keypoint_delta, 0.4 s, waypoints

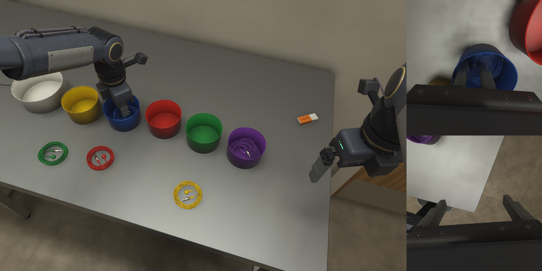R 287 477 242, 0 100 0, 99 0 11, 109. L -209 652 525, 0 100 0, 55 0 -83, 22. Camera 679, 3 83 56, 100 -4 0

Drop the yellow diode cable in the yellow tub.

R500500500496501498505500500 L500494499500500502499500502
